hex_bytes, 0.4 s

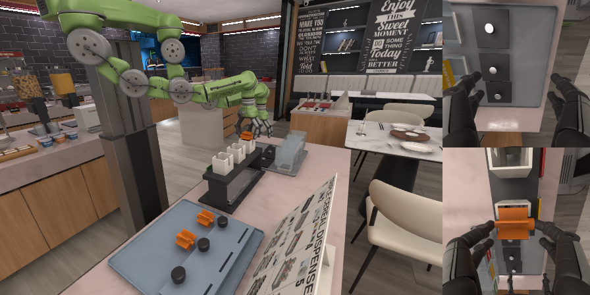R 122 334 939, 2 100 -1, -84 2 53, 61, tips 19 -43 147, 18 34 147, -18 50 147, -18 -51 147. L 225 410 1170, 0 100 0, -85 0 53, 118, tips 18 66 147, 18 -67 147, -18 -67 147, -18 67 147. Base. Camera 559, -1 39 92, 100 3 0

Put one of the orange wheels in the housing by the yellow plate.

801800881800800800A25800800800800800800800800800800800800800800800800800800110800800800800800800800800800800800800800800800
